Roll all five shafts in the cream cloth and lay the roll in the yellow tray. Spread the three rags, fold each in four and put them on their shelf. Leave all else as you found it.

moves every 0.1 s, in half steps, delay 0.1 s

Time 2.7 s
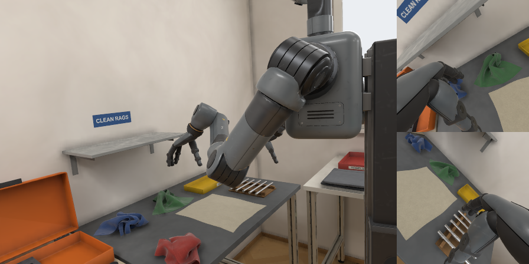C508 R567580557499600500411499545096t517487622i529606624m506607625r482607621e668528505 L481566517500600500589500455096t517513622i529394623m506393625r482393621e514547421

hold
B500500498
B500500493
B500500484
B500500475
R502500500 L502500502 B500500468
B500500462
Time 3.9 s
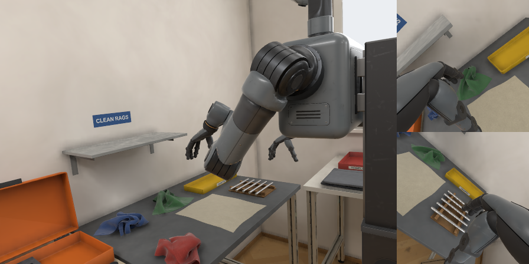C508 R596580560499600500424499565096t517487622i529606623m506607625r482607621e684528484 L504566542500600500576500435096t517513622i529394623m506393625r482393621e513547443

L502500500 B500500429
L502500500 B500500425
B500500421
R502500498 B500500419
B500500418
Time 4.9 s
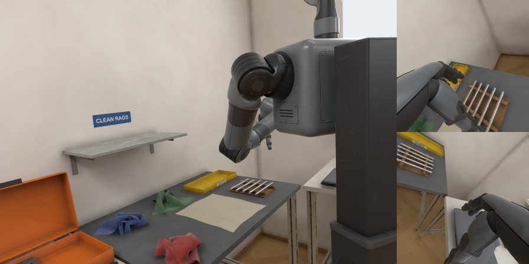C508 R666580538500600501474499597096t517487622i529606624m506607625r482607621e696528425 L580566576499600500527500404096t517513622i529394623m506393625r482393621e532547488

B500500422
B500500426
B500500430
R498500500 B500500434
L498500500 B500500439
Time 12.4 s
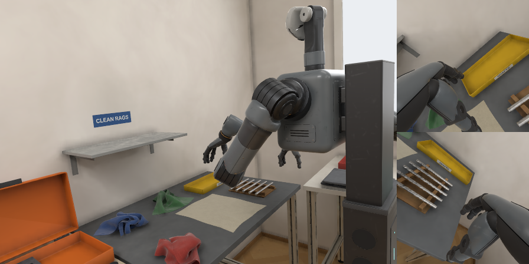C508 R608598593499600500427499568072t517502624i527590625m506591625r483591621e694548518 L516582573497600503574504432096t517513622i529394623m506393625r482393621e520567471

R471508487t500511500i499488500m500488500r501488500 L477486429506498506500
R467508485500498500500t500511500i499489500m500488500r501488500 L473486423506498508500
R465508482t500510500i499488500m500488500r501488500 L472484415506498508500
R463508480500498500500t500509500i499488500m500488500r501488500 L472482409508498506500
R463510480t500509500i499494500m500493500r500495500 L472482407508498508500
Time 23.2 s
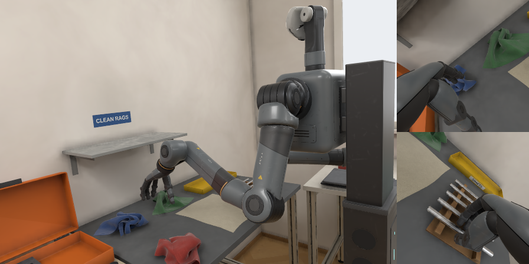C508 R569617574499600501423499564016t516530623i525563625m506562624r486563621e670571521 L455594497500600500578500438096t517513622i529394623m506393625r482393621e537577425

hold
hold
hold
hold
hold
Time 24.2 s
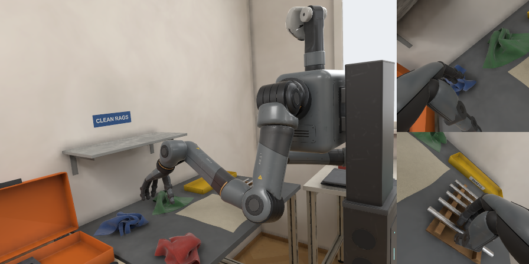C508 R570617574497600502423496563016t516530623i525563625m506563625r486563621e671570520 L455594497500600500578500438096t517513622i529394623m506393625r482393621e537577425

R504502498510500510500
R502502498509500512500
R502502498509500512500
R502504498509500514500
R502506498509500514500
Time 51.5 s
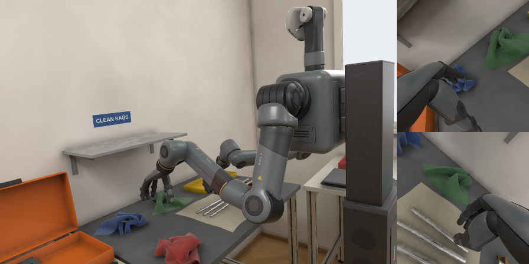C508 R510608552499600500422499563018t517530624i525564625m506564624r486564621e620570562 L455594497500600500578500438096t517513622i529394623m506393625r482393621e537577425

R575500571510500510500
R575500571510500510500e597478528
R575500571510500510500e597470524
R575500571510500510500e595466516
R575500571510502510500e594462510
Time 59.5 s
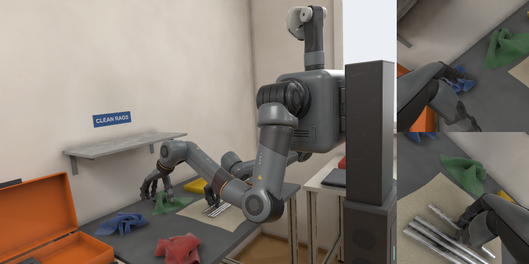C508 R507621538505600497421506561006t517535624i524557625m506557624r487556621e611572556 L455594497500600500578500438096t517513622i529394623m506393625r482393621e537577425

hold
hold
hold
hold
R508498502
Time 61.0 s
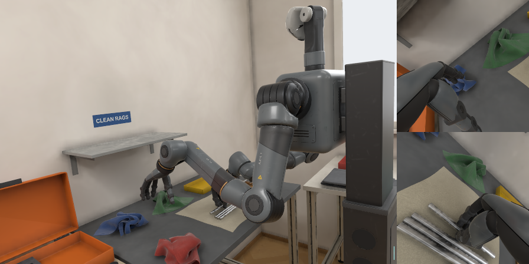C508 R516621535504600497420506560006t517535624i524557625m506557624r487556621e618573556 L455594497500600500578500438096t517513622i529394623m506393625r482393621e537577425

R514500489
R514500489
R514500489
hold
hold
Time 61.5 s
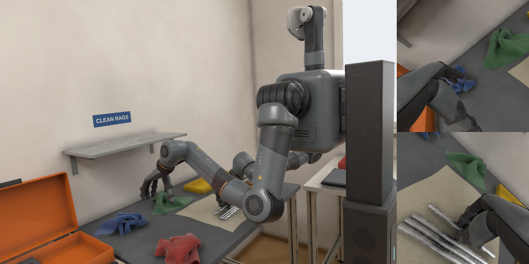C508 R519621532505600497420506560006t517535624i524557625m506557624r487556621e621574555 L455594497500600500578500438096t517513622i529394623m506393625r482393621e537577425

hold
hold
Rt504528489r500494497
R500498498
R498500496500498500500
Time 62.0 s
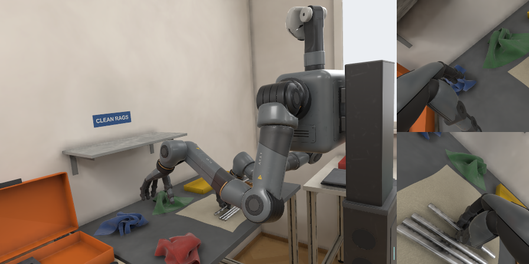C508 R519621532505600497420506560006t517535624i524557625m506557624r487555620e621574555 L455594497500600500578500438096t517513622i529394623m506393625r482393621e537577425

R494500494500496500500
R490500494500494500500
R492500494e490496508
R496500496500498500500e492496506
Rt503530487m500492497r500497499
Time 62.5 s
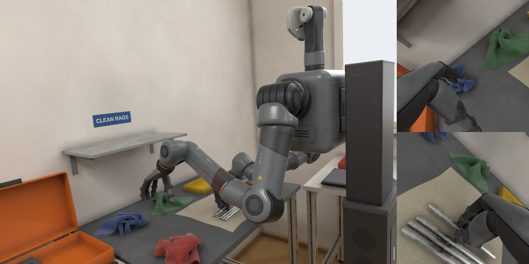C508 R517621531505600497418506557006t517535624i524557625m506557624r487555620e619574555 L455594497500600500578500438096t517513622i529394623m506393625r482393621e537577425

hold
hold
R500500500t503527489i499484494m500494497r500498499
Rt502515494i499493497m500499498r500502500
Rt500501499i500503500m500505500r499506500
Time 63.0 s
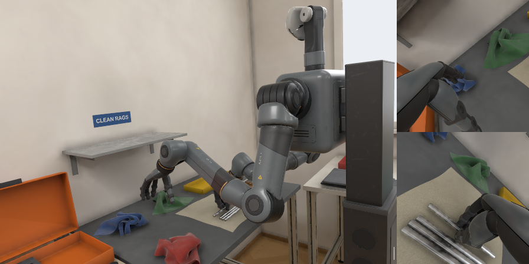C508 R517621531505600497418506557006t517535624i524558625m506558624r487557621e619574555 L455594497500600500578500438096t517513622i529394623m506393625r482393621e537577425

Rt500495500i501506500m500506501r499507500
Rt500494500i501506500m500505500
Ri501505500
Rt500496500i500503500m500501500
Ri500501500
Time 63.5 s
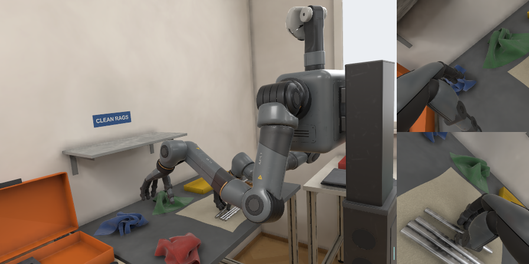C508 R517621531505600497418506557018t517530623i525564625m506564624r486564621e619574555 L455594497500600500578500438096t517513622i529394623m506393625r482393621e537577425

hold
Ri500499500
hold
hold
hold
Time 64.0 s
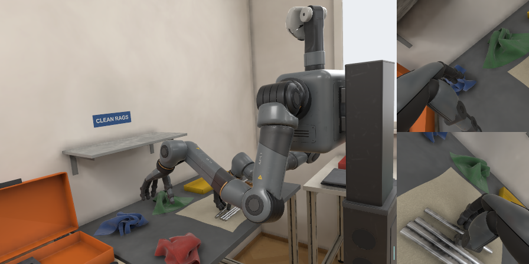C508 R517621531505600497418506557018t517529623i525563625m506564625r486564621e619574555 L455594497500600500578500438096t517513622i529394623m506393625r482393621e537577425

hold
hold
Rt500499501
hold
hold
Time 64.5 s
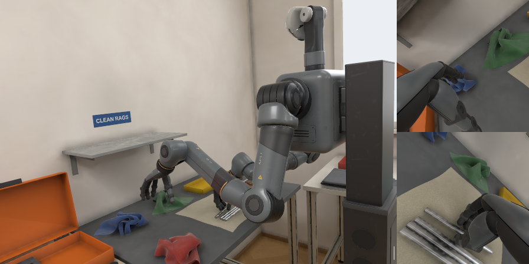C508 R517621531505600497418506557018t517529624i525563625m506564625r486564621e619574555 L455594497500600500578500438096t517513622i529394623m506393625r482393621e537577425

hold
hold
hold
R500484500
R500464502t501500500
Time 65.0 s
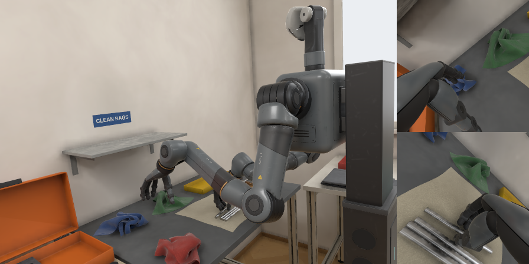C508 R517620531505600497418506557018t517529624i525563625m506564625r486564621e619574555 L455594497500600500578500438096t517513622i529394623m506393625r482393621e537577425

R504444510t500501500
R509436522502500502500
R520454551504502506500
R529480575506502508500e550484540
R534494588508502510500e562480543
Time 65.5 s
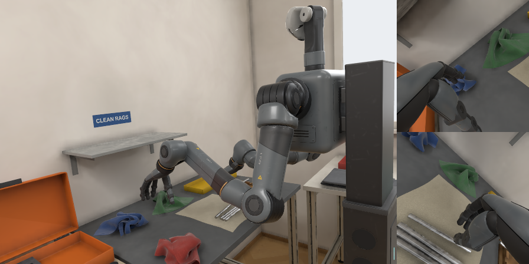C508 R521608541501600499418501558018t517530624i525563625m506564625r486564621e625571562 L455594496500600501578500438096t517513622i529394623m506393625r482393621e537577425

R536498590508504510500e567478535
R536500588508504510500e567476529
R534500586510504510500e565474527
R536500588510504510500
R536498590508502510500
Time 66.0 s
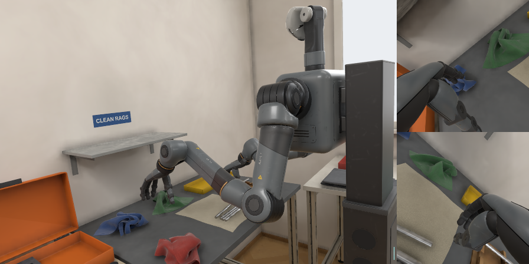C508 R530608566491599507421488560017t517530624i525563625m506564625r486564621e643564570 L455594497500600500578500438096t517513622i529394623m506393625r482393621e537577425

R536498588508502510500
R536498588508504510500
R534500588510504510500e547466514
R534502586510504510500
R529516571508502508500
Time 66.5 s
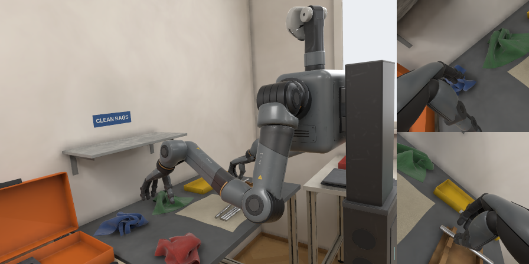C508 R540608592481597516425475561017t517530624i525563625m506564625r486564621e657555573 L455594497500600500578500438096t517513622i529394623m506393625r482393621e537577425

R524532555506502506500
R513536529
R504532508
R500526500
R500520498
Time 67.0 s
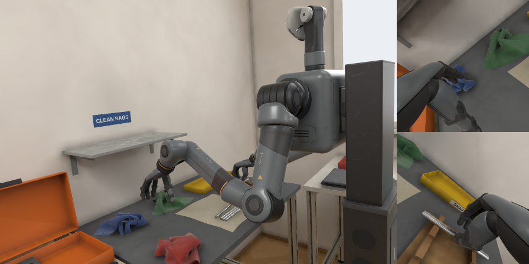C508 R543616598479596517426473561017t517530624i525563625m506564625r486564621e659557571 L455594497500600500578500438096t517513622i529394623m506393625r482393621e537577425

R500514498
R500512500t500500499
R500510500
R500506500
R500504500
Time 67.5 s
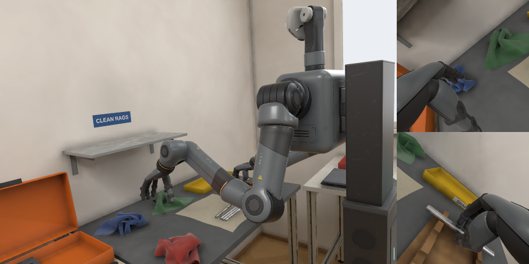C508 R542619597479596518426473561017t517530623i525563625m506564625r486564621e658559569 L455594497500600500578500438096t517513622i529394623m506393625r482393621e537577425

hold
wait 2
Rt500503501i500495500m500495500r500495500
hold
Rt500504500i500495500m500494500r500495500
Rt500501500i500495500m500494500r500495500
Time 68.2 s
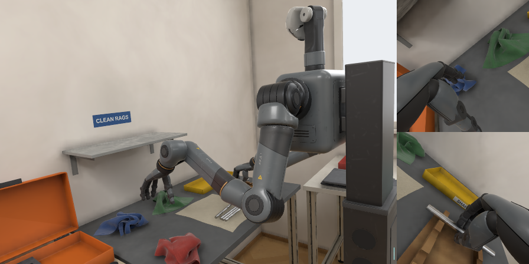C508 R542619597479596517426473561011t517532624i525559625m506560625r486560621e658559569 L456594497500600500578500438096t517513622i529394623m506393625r482393621e537577425

Ri500495500m500494500r500495500
Rt500507498i500497499m500498499r501494500
Rt502519494i499493496m500497497r500497499
Rt503529489i499488494m500495496r500496498
Rt504530487i499486494m500493496r500495498
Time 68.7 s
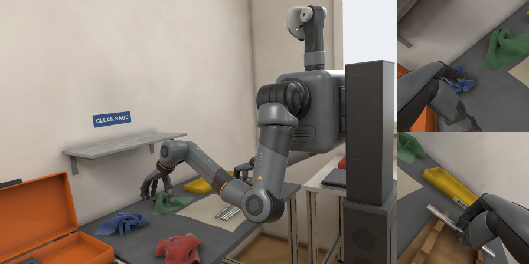C508 R542619597479596518426473561006t517534624i524556624m506556624r487556621e658559569 L455594497500600500578500438096t517513622i529394623m506393625r482393621e537577425

hold
Rt504528488i499485494
hold
hold
R500486500
R500472500
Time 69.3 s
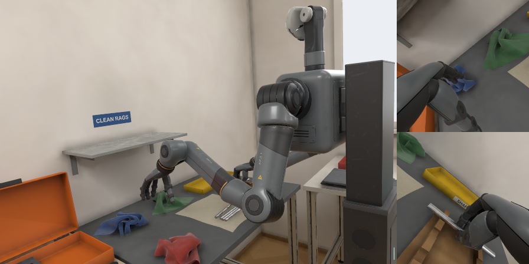C508 R542619597479596518425473561006t517535623i524557624m506557624r487556622e659558570 L455594497500600500578500438096t517513622i529394623m506393625r482393621e537577425

R498456500e505478518
R496448494e503476522
R487450475496500496500
R474460453494500494500
R463476434494498492500
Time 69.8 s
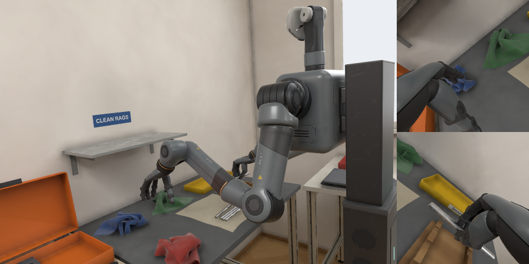C508 R540607592481597515425476562006t517535623i524557625m506556624r487555621e657555574 L456594497500600500578500438096t517513622i529394623m506393625r482393621e537577425

R457494420492498490500
R454500416490498490500e438530495
R454500416490498490500e432528493
R456500416490498490500e430530487
R456500416490498490500e429530481
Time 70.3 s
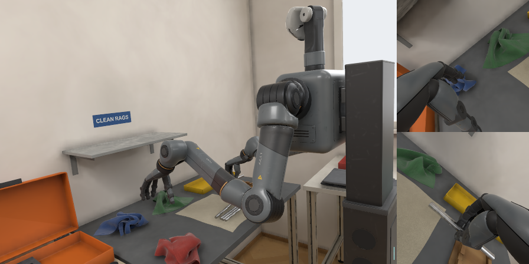C508 R529606572490599508422487562006t517535623i524557625m506556624r487555621e641563572 L455594497500600500578500438096t517513622i529394623m506393625r482393621e537577425

R454500416492498490500e425526477
R454502416493498488500t503527488m500493497r500495498e423522473
R456502416491498488500e425520471
R457502420490498490500e429516469
R463512430492498492500e441512467
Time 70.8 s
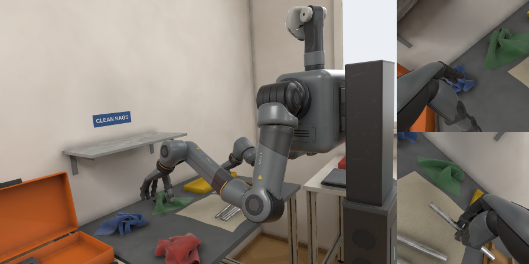C508 R518607548501600500421501561006t517535623i524557625m506556624r487555621e620569564 L455594497500600500578500438096t517513622i529394623m506393625r482393621e537577425

R470524445494498494500e455508470
R483536467e477506479
R495540488498500500500e496506490
R502536498e504504494
R502526500e504502496
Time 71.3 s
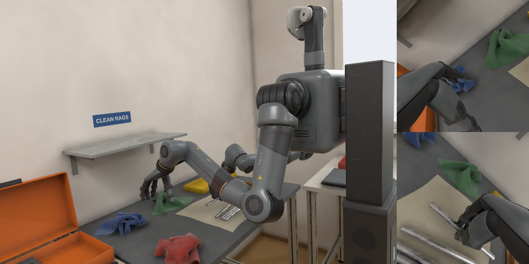C508 R512615538505600496420506560006t517535623i524557625m506556624r487555621e615571559 L455594497500600500578500438096t517513622i529394623m506393625r482393621e537577425

R502520500
R502516498
R506512496
R508508492
R510502490
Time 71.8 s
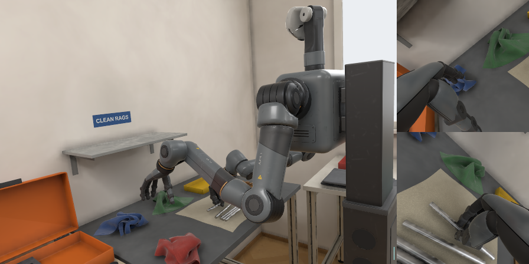C508 R513620538505600496420506560006t517535623i524557625m506556624r487555621e616572558 L455594497500600500578500438096t517513622i529394623m506393625r482393621e537577425

R512498489
R512498489t502527489r500494497
R512500489
R509500486
R505500484
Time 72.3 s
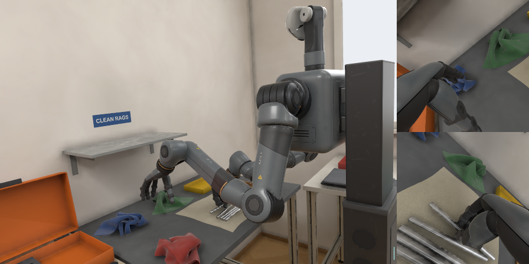C508 R516621535505600496420506560006t517535623i524557625m506556624r487554621e618573557 L455594497500600500578500438096t517513622i529394623m506393625r482393621e537577425

R497500486
R493500488
R494500494
hold
R500498500
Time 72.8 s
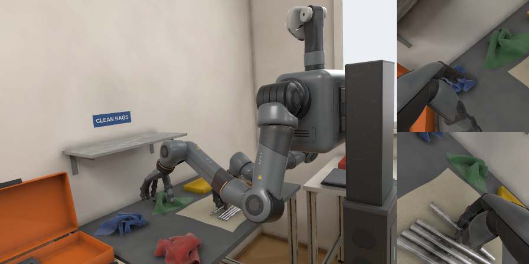C508 R515621532505600496420506560006t517535623i524557625m506556624r487554621e617573555 L455594497500600500578500438096t517513622i529394623m506393625r482393621e537577425

R500498500
hold
R498500502
R498500504502498500500
R498500504502496500500
R498502504500496500500t501521492i499487495m500495498r500497499
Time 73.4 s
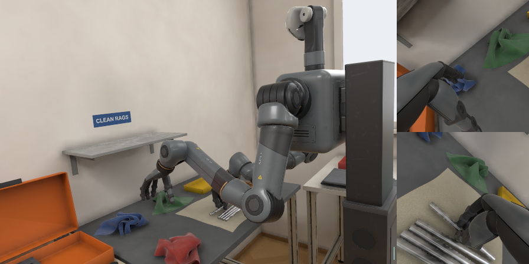C508 R515621532505600497420506559006t517535623i524557625m506556624r487554621e616573556 L455594497500600500578500438096t517513622i529394623m506393625r482393621e537577425

Rt500507498i500496498m500498499r500499500
Rt500499500i500501500m500501500r500501500
Rt500499500m500501500
Rt500499500i500502500m500502500r500502499
Rt500499500i500503500m500502500r500502500
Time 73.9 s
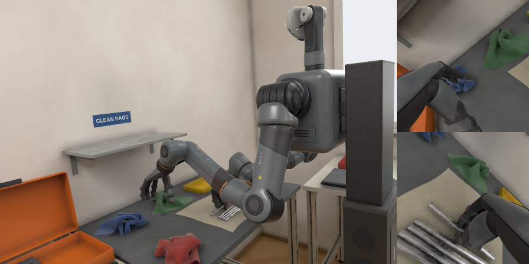C508 R515621532505600496419506558010t517532624i525559625m506558625r487556621e616573556 L455594497500600500578500438096t517513622i529394623m506393625r482393621e537577425

Rt500497500i500505500m500505500r499506500
Rt500498500r499507500
Ri500502500
Rm500502500
Rm500501500
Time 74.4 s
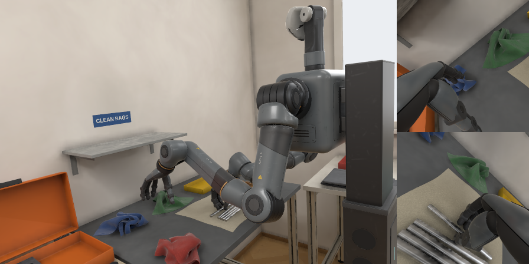C508 R515621533505600496419506558016t517530624i525564625m506563625r486563621e616573556 L455594497500600500578500438096t517513622i529394623m506393625r482393621e537577425

Rt499499500
hold
hold
hold
hold
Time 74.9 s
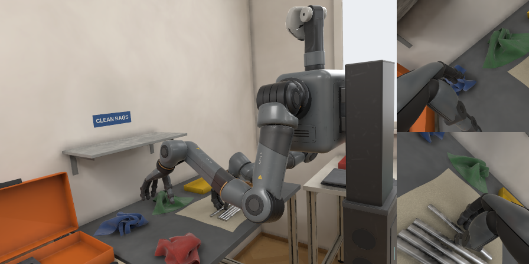C508 R515621532505600496419506558017t517530624i525564625m506563625r486563621e616573556 L455594497500600500578500438096t517513622i529394623m506393625r482393621e537577425

hold
hold
Rt500499500
L502500500t500498501i500502501m500502500r500502500
R500490500 L516502499t500493502i499507501m500508500r501508500
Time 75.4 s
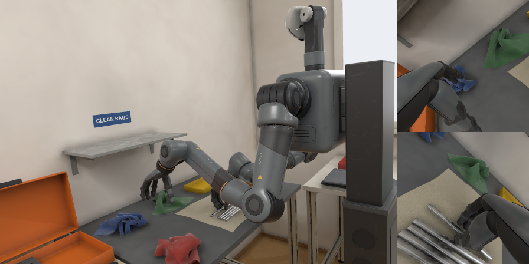C508 R515621532505600496419506558017t516530624i525564625m506563625r486563621e616573556 L455594497500600500578500438096t517513622i529394624m506393625r482393621e537577425

R500480500 L534506497t500489501i499511501m500512500r501512500
R504466500 L552510496t500489501i499512500m500512500r501512500
R510460498t500498500i500502500m500502500r500503500e501494512 L564514495t500488500i499511500m500512500r501512500
R526468499t500495500i501505500m500506500r499506500 L570516493498500498500t500489500i499512500m500512500r501512500
R540480502m500505500 L572514495t500489500i499512500m500512500r501512500
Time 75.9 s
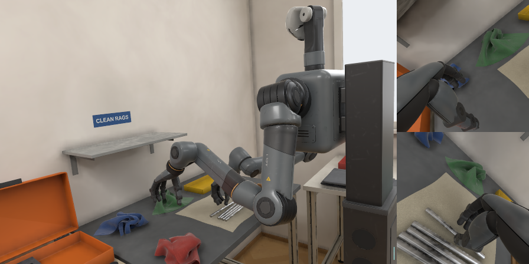C508 R516614532504600496419506558020t516528624i525565625m506565625r486565621e618572558 L468596496500600500578500438069t517497624i527411625m506411625r484411621e549578421

R550492502502502500500 L572514495t500489500i499511500m500512500r501512500
R552500502 L572514495t500490500i499512500m500512500r501512500
R552502502502502500500 L572516495t500491500i499507500m500511500r501510500
R552502502500502500500 L570516495498500498500t500491500i499506500m500505500r500505500
R552502500500502500500 L570516495t500499500m500501500r500503500
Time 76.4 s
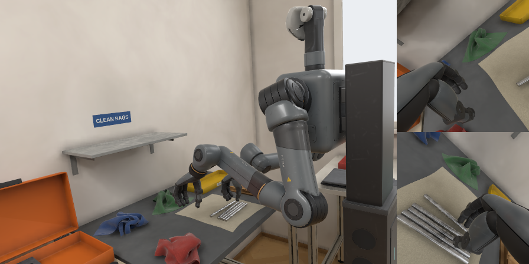C508 R531612533504600497420505560028t516525624i525569625m506569625r485569621e631572560 L490601494501600499578499438034t517480624i526429625m506430625r485430621e565575414

R552502500 L570516495t500490498i499509498m500504499
R554502502500502500500e548490510 L570516495500502498500t500497500i500501500m500502500
R554502502502504500500 L570516495t500493498i500503499m500502499e543472466
R552502502 L568520497500500498500t500502501i500497501m500499501e537470466
R550504502500502500500 L566530499m500499500
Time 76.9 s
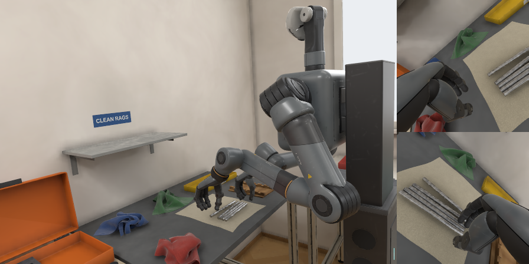C508 R546613534503600498421504562028t516525624i525569625m506569625r485569621e644570562 L509606493502600499578498437024t517473623i525434624m506432624r485431621e579568406

R542512502 L556542504e529476483
R532522501 L542552508i500499500e511486486
R516526501 L524550507e502494494
R504522500 L508540502e502498500
R500514500 L500524500
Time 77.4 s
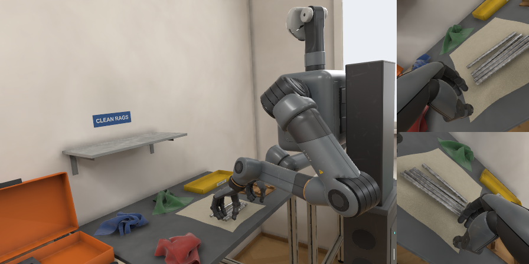C508 R553618534503600498422504562028t516525624i525569625m506569625r485569621e652568562 L519618494502600498578497437028t517476624i525431625m506431624r485431621e584565404

hold
hold
hold
R498502500 L500502500
R496510502502502502500 L498510500498500500500
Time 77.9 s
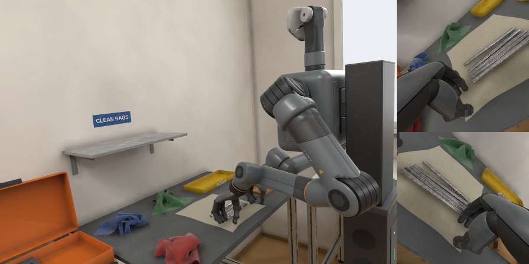C508 R553619534503600498422504562028t516525624i525569625m506569625r485569621e652568561 L519619494502600499578498437029t517476624i526431625m506431624r485431621e584565404

R496514504 L498516502
R496514504 L498516502
R496512504 L498512502
R498510502 L500508502
R500508500i500501500 L500506500
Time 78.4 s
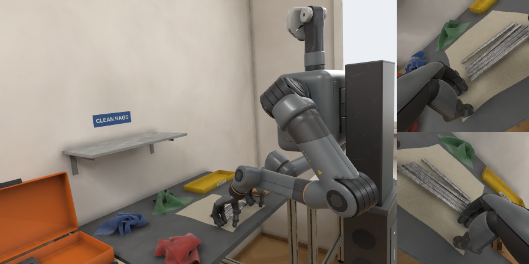C508 R551622535502600499422502563027t516525624i525567624m506568624r485569621e651568561 L518623494502600498578497437029t517476624i526431625m506431624r485431621e583565405

L500506500500500498500
R502506498i500503501 L500506500
L500506500
R502504500i500503501m500502501 L500508500
hold
